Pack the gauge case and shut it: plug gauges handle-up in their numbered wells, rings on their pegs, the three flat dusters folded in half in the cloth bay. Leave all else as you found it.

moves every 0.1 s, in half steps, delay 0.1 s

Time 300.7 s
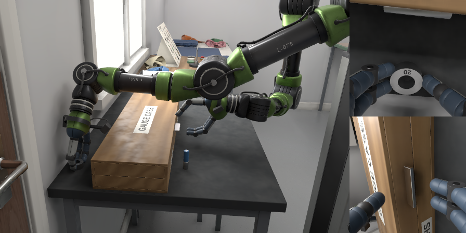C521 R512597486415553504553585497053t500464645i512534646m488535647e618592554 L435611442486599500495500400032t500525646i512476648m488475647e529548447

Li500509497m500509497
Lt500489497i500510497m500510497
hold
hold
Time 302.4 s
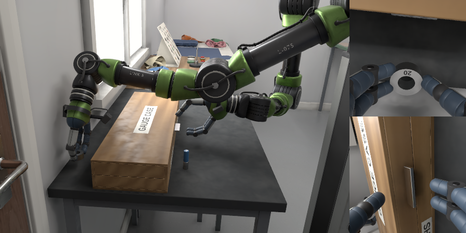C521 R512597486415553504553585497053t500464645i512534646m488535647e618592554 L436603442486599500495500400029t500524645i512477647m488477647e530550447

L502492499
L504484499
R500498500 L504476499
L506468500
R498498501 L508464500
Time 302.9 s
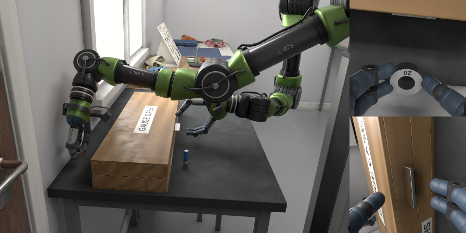C521 R512597486415553504553585497053t500464645i512534646m488535647e618592554 L436602442486599501495500400029t500524645i512477647m488477647e530550447

L508458500
R498500501 L508458500
L508456500
R498500501 L513456501
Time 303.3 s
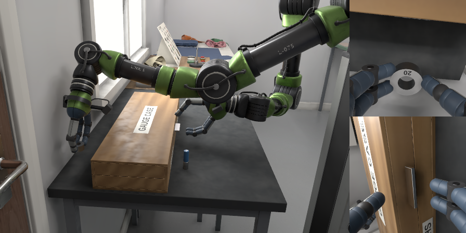C521 R512597486415553504553585497053t500464645i512534646m488535647e618592553 L437596442486599500495500400029t500524645i512477647m488477647e530551447

R498498501 L518458499
R498498501 L525464500
R498498501 L531468498500502500500
R498498501 L531476500500506500500
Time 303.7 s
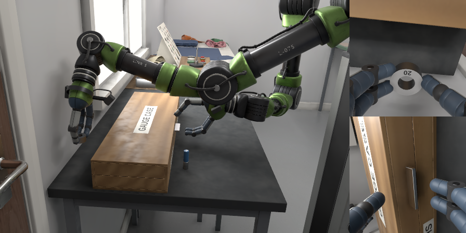C521 R511597486415553504553585497053t500464645i512534646m488535647e618592553 L439590442486599501495500400029t500524645i512477647m488477647e531552447

R496498501 L531484498500512500500
R496500501 L537490499500520500500
R496500501 L545494497500524500500
R496500501 L559496497500528500500
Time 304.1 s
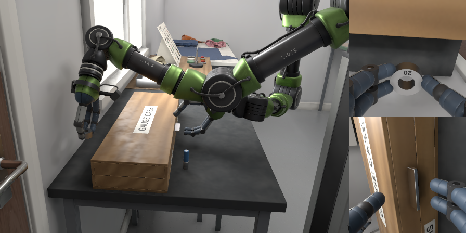C521 R510597486415553504553585497053t500464645i512534646m488535647e618592553 L444587442486599501489500401029t500524645i512477647m488477647e535557446

R496498501 L569498496500528500500
R496498501 L578498496500530500500
R496498501 L580498496500530500500
R496498501 L581498495500530500500
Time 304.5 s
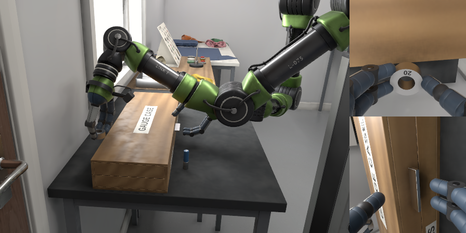C521 R509597486415553504553585497053t500464645i512534646m488535647e617592552 L453586442486599504474500404029t500524645i512477647m488477647e544567445

R496498501 L581498495500530500500
R496498501 L581498495500532500500
R496500499 L581498495500532500500
R496500499 L580498496499532498500
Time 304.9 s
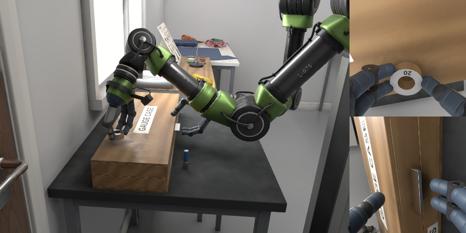C521 R508597486415553504553585497053t500464645i512534646m488535647e617592552 L466586441487599506458500409029t500524645i512477647m488477647e555576443

R496498501 L580498496499530498500
R496498501 L580498496499530498500
R496498501 L580498498500528500500
R496498501 L582498497500528500500
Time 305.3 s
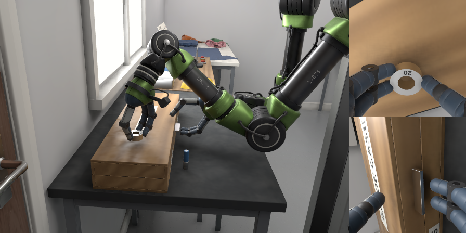C521 R507597486415553504553585497053t500464645i512534646m488535647e617592551 L479586441488599508442500418029t500524645i512477647m488477647e565582441

R496498501 L582498497500528500500
R496500501 L582498497502528499500
R496500501 L580500496502528499500
R496500501 L580500496499526498500
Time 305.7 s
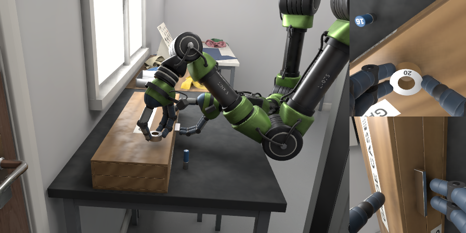C521 R506597486415553504553585497053t500464645i512534646m488535647e616592551 L492586440489599510430500428029t500524645i512477647m488477647e576587439

R496498501 L580500496499526498500
R496498501 L578498496500526500500
R496498501 L572498498500526500500
R496500501 L559498497500524500500
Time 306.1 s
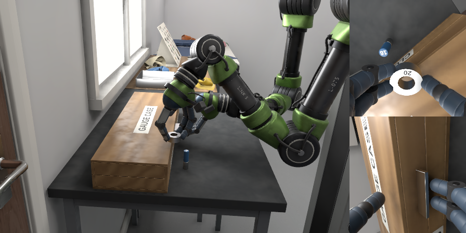C521 R505597486415553504553585497053t500464645i512534646m488535647e616592550 L506587440491599511419500441029t500524645i512477647m488477647e589591437

R496500501 L547500498500522500500
L539502498500516500500
R496498501 L537506501499512498500
L539510500
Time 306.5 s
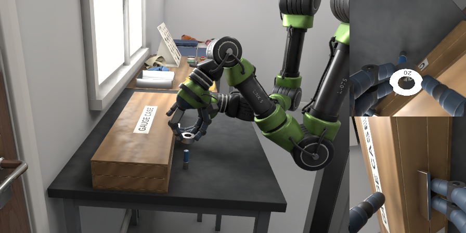C521 R505597486415553504553585497053t500464645i512534646m488535647e616592550 L513587440492599512413500450029t500524645i512477647m488477647e594592436

R498498501 L541514500
L539516498500504500500
R498498501 L537520499
L533520500
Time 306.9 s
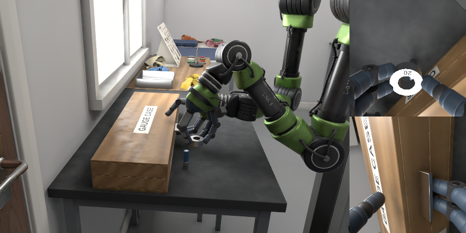C521 R504597486415553504553585497053t500464645i512534646m488535647e616592549 L519589439494599512412500453029t500524645i512477647m488477647e601592436

L531518500500502500500
R500500500 L525514500
L520510499500502500500
L513506501
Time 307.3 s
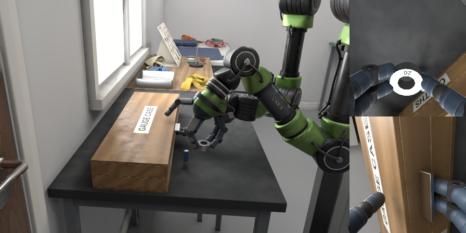C521 R504597486415553504553585497053t500464645i512534646m488535647e615592549 L524592439494599512411500454029t500524645i512477647m488477647e609592435

R501498502
hold
hold
hold
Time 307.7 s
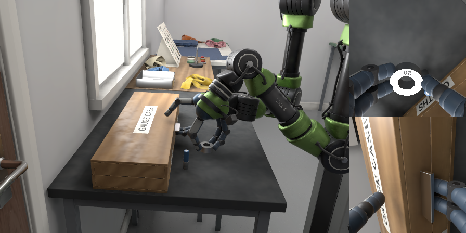C521 R503597486415553504553585497053t500464645i512534646m488535647e615592549 L525593439494599512411500454029t500524645i512477647m488477647e611592435

R502496499 L502498499
R502494499500502500500
R502492499
R502492499
R502490501
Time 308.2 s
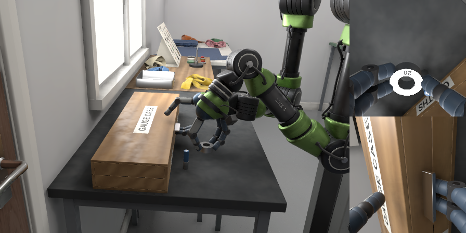C521 R503596486415553505553585497053t500464645i512534646m488535647e615592548 L525593439494599512411500454029t500524645i512477647m488477647e611592435

R501488502
R501486502
R500482500
R502478499501500498500i500497500m500497500
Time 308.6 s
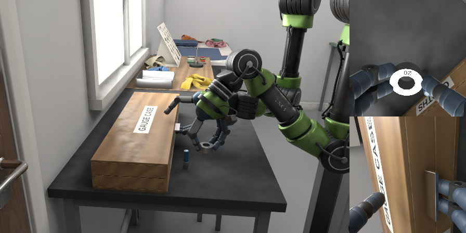C521 R503595486415553505553585497055t500464645i512537647m488537647e615592548 L525593439494599512411500454029t500524645i512477647m488477647e611592435

R500474500m500496499
R498470501501500496500i500496500
R498466501499500496500
R496462501498500492500i500495499m500496499
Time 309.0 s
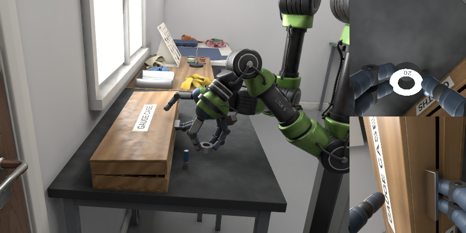C521 R503592486416554505554584497055t500464645i512537647m488536647e614592547 L525593439494599512411500454029t500524645i512477647m488477647e611592435

R494458502500500492500m500496499
R492456502499500490500m500495499
R490456503499500490500i500496499m500496500
R488456503499500490500m500496500
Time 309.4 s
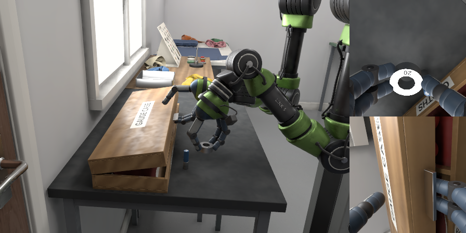C521 R501586486418558505558582497054t500464645i512535647m488535646e612592545 L525593439494599512411500454029t500524645i512477647m488477647e611592435

R486456502499500490500
R486456502499500490500
R484458502499500490500
R482458503499500488500i500497500
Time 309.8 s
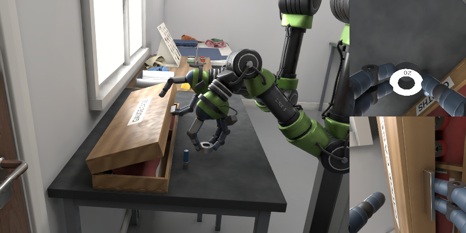C521 R499579486422562505562578497053t500464645i512534646m488534647e608592541 L525593439494599512411500454029t500524645i512477647m488477647e611592435

R480460501499500488500
R478460502499500488500
R478460502499500488500
R476460502499500488500
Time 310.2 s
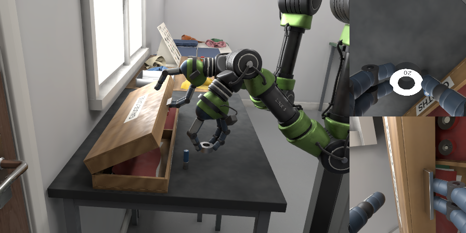C521 R496573486426567505567574496053t500464645i512534647m488534647e602591536 L525593439494599512411500454029t500524645i512477647m488477647e611592435

R476462502498498486500
R474464503498500486500m500498500
R472464503498500486500
R470466504499500488500i500498500
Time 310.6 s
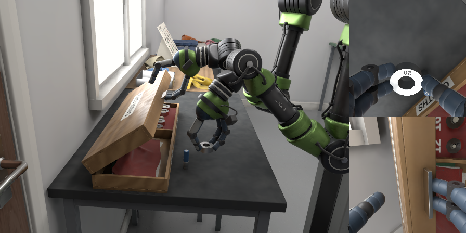C521 R491567487432573504573568496053t500464645i512534647m488534647e593589529 L525593439494599512411500454029t500524645i512477647m488477647e611592435

R470468504499500488500
R472472503499500488500
R472474503499500488500
R476476502499500488500
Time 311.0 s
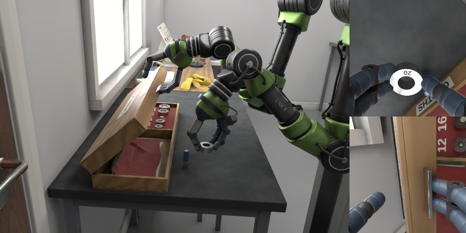C521 R486563487437578504577563496053t500464645i512534647m488534647e587587525 L525593439494599512411500454029t500524645i512477647m488477647e611592435

R478478504499500490500
R482482503500500492500m500499499
R486486504500500494500
R488488503i500499499 Lt500486496i500514495
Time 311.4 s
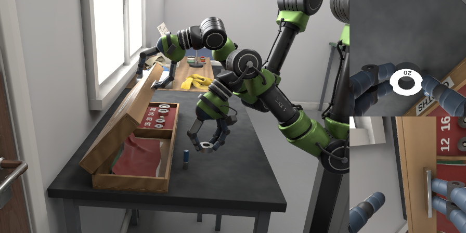C521 R482560487442581504581558496053t500464645i512534647m488534647e580583522 L525593439494599512411500454029t500524645i512477647m488477647e611592435

R492492502499500496500m500499500
hold
hold
hold
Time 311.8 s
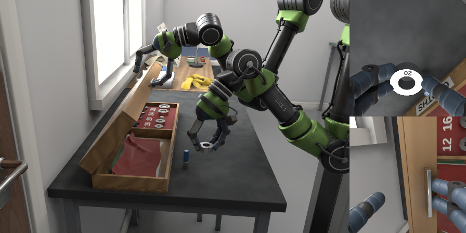C521 R481559487444583503583556496053t500464645i512534646m488535646e577582520 L525593439494599512411500454029t500524645i512478646m488477647e611592435

hold
R501498504t500505500i500500501m500500501
R499496504m500500501
R499496504499500498500t500505500m500501500
R499496502t500505500m500499500
R497496503t500505500
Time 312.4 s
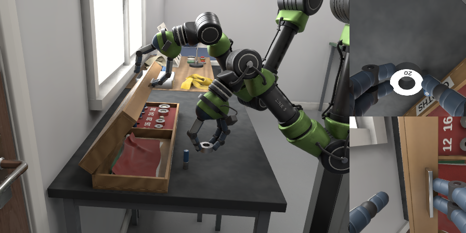C521 R480558487445583503583556496050t500469646i512536647m488536647e577582520 L525593439494599512411500454029t500524645i512478646m488477647e611592435

Rt500505500m500499500
R497496503499500498500t500505500i500499499
R497496503t500505500
Rt500505500
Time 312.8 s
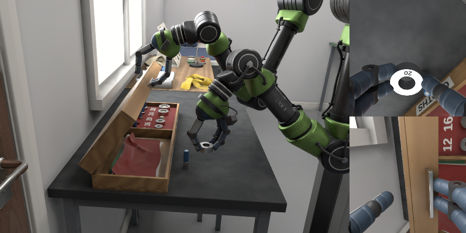C521 R479558488445584503584555495044t500475646i512536647m488536647e576581520 L525593439494599512411500454029t500524645i512478646m488477647e611592435

R496496501499500498500t500505500i500499500
Rt500505500i500499500
R496496501t500505500i500499500
R499496502499500498500t500505500i500499500
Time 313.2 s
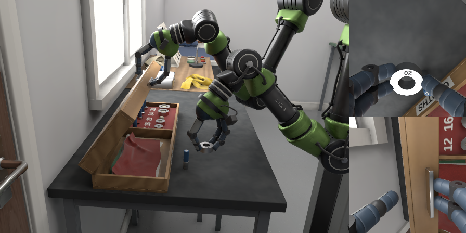C521 R479558488446584503584554495038t500481646i512537647m488536647e575581520 L525593439494599512411500454029t500524645i512478646m488477647e611592435

R497496503t500505500
R497496503t500505500
R496496501499500498500t500505500
Rt500505500
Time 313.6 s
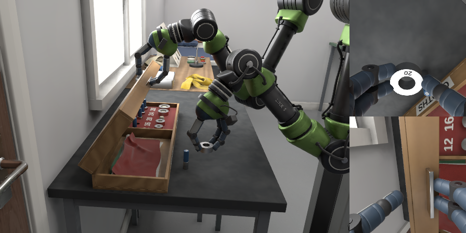C521 R478557488447585503585553495032t500487646i512537647m488537647e574580519 L525593439494599512411500454029t500524645i512478646m488477647e611592435

R498496501t500505500
R499496502499500498500t500505500
R499496502t500502499i500498500m500497499
R499496502t500505497i500494499m500493499
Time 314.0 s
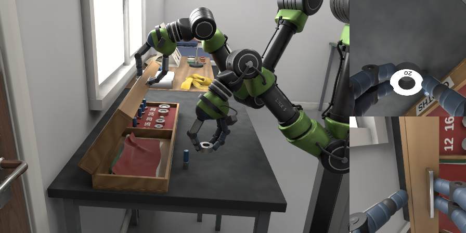C521 R477557488448585503585552495027t500493646i512537647m488537647e573579519 L525593439494599512411500454029t500524645i512478646m488477647e611592435

Rt500509495i500490499m500489498
Rt500511494i500488498m500488498
hold
Rt500507497i500491498m500490498
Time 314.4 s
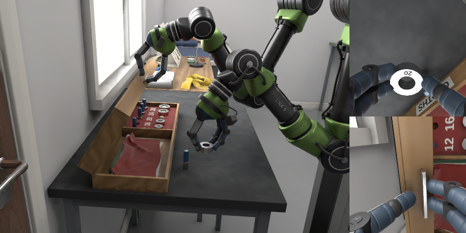C521 R477557488448586503585552495009t500502640i512528646m488528646e572579519 L525593439494599512411500454029t500524645i512478646m488477647e611592435

Rt500505499i500493499
Ri500494499m500493499
Rt500504499i500494499
R498498501499498498500t500505499m500493499
R494498502500498494500i500493499
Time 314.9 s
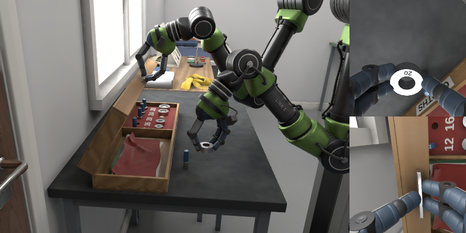C521 R477557488448586503585552495000t500506640i512524645m488524645e572579519 L525593439494599512411500454029t500524645i512478646m488477647e611592435

R488496501499498490500t500506498m500492498
R482496503499500488500i500492498m500491497
R476494502498500484500t500506497i500491498m500490498
R474494503497500482500
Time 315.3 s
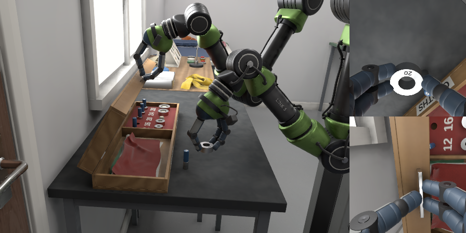C521 R475556488453588502588547496000t500507640i512524646m488524646e569577518 L525593439494599512411500454029t500524645i512478646m488477647e611592435

R472494503499500482500
R470496504499500482500
R469496502499500482500
R472496503497500482500
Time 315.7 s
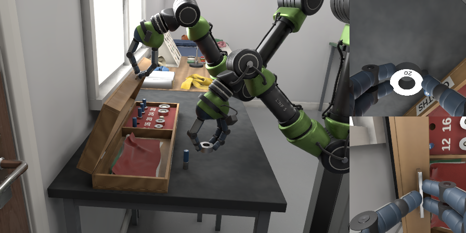C521 R471555488462593502593538496000t500507640i512524646m488524646e562572516 L525593439494599512411500454029t500524645i512478646m488477647e611592435

R472498503498500484500
R472498503498500484500
R474498503500500485500
R476500502498500486500
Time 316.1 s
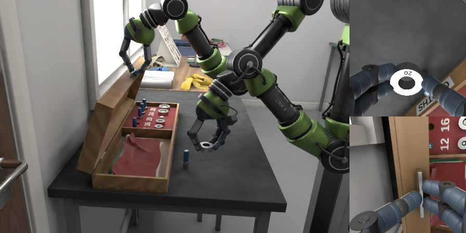C521 R466554488471596501596529495000t500507640i512524646m488524646e555566515 L525593439494599512411500454029t500524645i512478646m488477647e611592435

R478500502499500488500
R478500502499500488500
R478500502499500488500
R478502502499500490500
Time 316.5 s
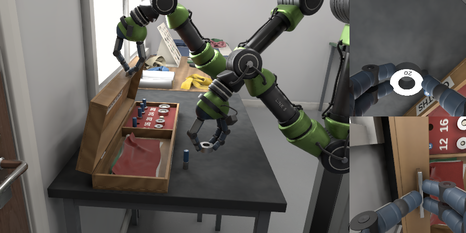C521 R463553488479598501598521495000t500507640i512524646m488524646e550561515 L525593439494599512411500454029t500524645i512478646m488477647e611592435

R478502502499500490500
R478502504499500490500
R480502503499500490500
R482502503499500490500
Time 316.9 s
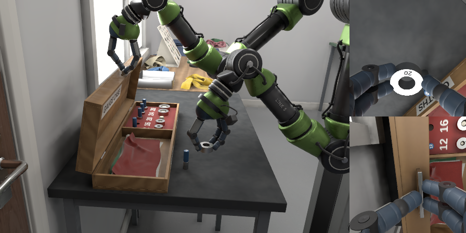C521 R459553489485599501599515495000t500507640i512524646m488523646e545557515 L525593439494599512411500454029t500524645i512478646m488477647e611592435

R486504502
R488504501498500494500
hold
hold
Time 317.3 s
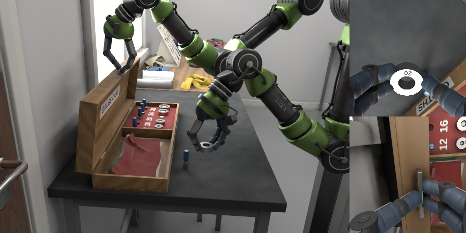C521 R456553489489599500599511496000t500507641i512524646m488523646e542553515 L525593439494599512411500454029t500524645i512478646m488477647e611592435

R500504500
Rt500507496
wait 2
R500504500500502500500t500504498i500495499m500495499
Rt500501500i500499500m500499500
R498504501502502499500t500499500i500501500m500501500
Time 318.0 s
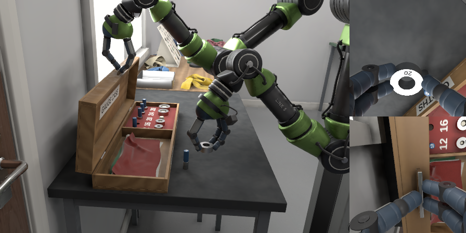C521 R456553489490599500599510495000t500507641i512524646m488524646e542552515 L525593439494599512411500454029t500524645i512478646m488477647e611592435

hold
R498504501 Li500512496
R496502501499500498500
R496500501
